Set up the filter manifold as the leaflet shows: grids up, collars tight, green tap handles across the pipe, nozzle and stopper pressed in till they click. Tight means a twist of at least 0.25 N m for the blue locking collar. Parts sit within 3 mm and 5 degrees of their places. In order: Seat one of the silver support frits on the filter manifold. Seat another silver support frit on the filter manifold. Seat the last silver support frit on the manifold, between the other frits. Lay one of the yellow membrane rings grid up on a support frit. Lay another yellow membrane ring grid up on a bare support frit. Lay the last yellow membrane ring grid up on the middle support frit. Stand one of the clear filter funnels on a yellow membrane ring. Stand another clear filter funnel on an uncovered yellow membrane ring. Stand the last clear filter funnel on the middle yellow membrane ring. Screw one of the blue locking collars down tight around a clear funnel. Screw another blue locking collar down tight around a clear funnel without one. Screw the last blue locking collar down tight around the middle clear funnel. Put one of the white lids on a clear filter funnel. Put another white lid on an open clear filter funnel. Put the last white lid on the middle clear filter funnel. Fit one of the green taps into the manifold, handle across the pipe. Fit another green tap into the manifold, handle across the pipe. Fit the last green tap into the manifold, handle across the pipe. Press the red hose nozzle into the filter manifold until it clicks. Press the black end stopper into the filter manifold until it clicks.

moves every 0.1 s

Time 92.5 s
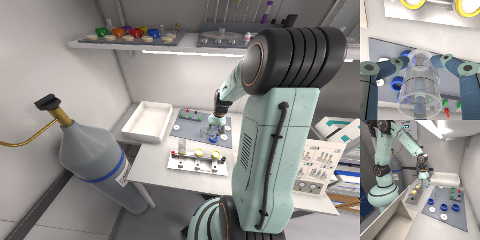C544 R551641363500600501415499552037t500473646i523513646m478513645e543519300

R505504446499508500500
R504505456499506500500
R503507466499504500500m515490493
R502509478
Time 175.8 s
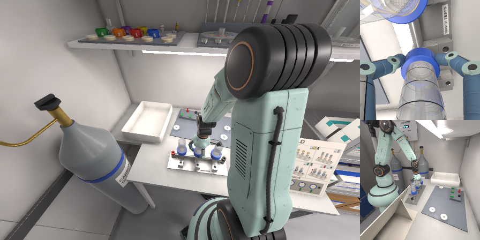C544 R529655343500600500418500443051t500468646i529517646m470518646e534519299

R500499500500552500500
R500499500500551500500
R500500500500551500500
R500499501500552500500
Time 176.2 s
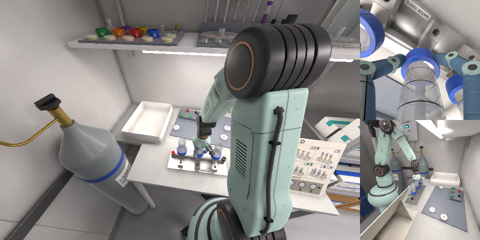C544 R529655343500600500401500517051t500468646i530517646m470518646e534519299

R500499501500552501500
R500500501501552501500
R501499501500552500500
R501499501500552500500i458478472
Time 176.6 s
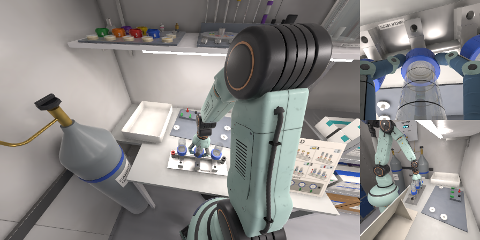C544 R529655343500600500443500582051t500468646i530516646m471518646e535519299

R501499501500552500500
R501499501500553500500
R501499501500551500500
R502499501500551500500
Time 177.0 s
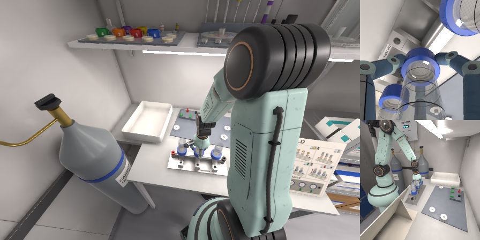C544 R528655343500600500517500599051t500468646i530516646m470518646e534519299

R502499501500552500500
R502499501500551500500
R502499501500552500500
R502499500500553500500
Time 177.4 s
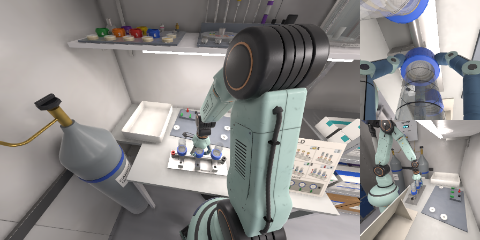C544 R528655343500600500581500558051t500467646i530516646m470517646e534519299

R502499500501552500500
R502499500500552500500
R502499500500551501500i458480473m540476474
R502499500500551500500
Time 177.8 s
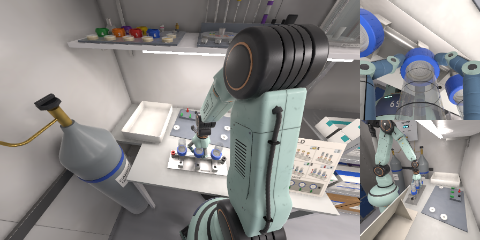C544 R528655344500600500599500484051t500467646i529516646m470517646e535519299

R502499499500552500500
R501499499500553500500
R501499499500553500500
R501499499500550500500
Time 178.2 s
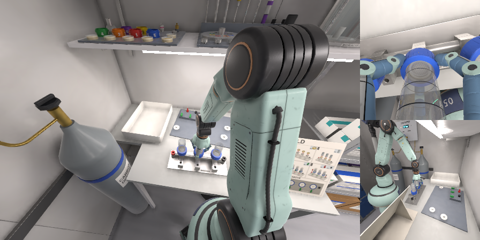C544 R528655344500600500558500419051t500467646i529517646m469517646e534519299

R501499499500534500500
R501499499500514500500
hold
hold
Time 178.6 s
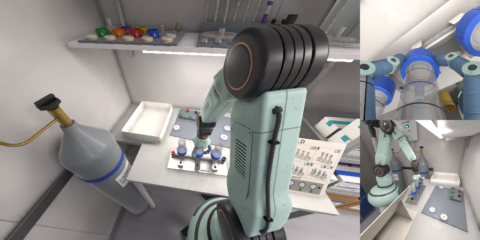C544 R529655344500600500530500405053t500466646i529517646m468517646e534519299

Rt500521492i473485487m528485487
Rt500504499i495497499m505497499
Rt500498500i501501500m499501500
Rt500497500i503502500m497502500
Rt500495500i505503500m496503500
Rt500495500i506503500m497503500
Ri504502500
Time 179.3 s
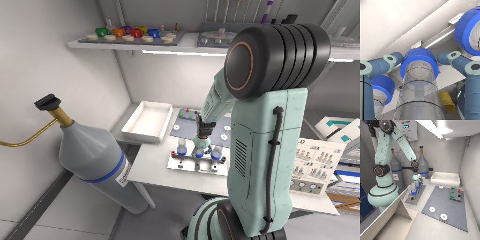C544 R529655343500600500531500405063t500461646i533520646m465519647e534519299

Rm500501500
R500500500500492500500
R500500500500472500500
R500500500500455500500
